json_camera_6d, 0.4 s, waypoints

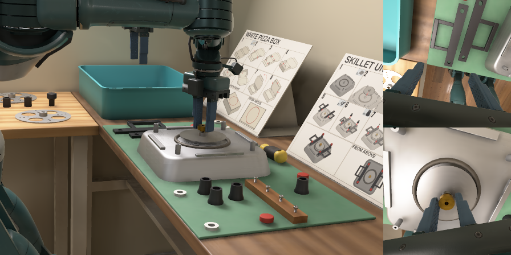R 28 -6 1393, -5 97 25, 70 21 -68, 29. L -145 -193 1605, -4 97 25, 36 25 -90, 80. Base. Camera 1241, 6 -97 -25
{"right": {"position": [0.028, -0.006, 1.393], "rotation": [0.712, -0.143, 0.688, 0.701, 0.215, -0.680], "gripper": 0.029}, "left": {"position": [-0.145, -0.193, 1.605], "rotation": [0.933, -0.053, 0.357, 0.358, 0.251, -0.899], "gripper": 0.080}, "base": [0.000, 0.000, 0.000]}

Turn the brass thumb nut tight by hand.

{"right": {"position": [0.028, -0.006, 1.393], "rotation": [0.766, -0.126, 0.630, 0.640, 0.226, -0.734], "gripper": 0.000}, "left": {"position": [-0.145, -0.193, 1.605], "rotation": [0.933, -0.053, 0.357, 0.358, 0.251, -0.899], "gripper": 0.080}, "base": [0.000, 0.000, 0.000]}
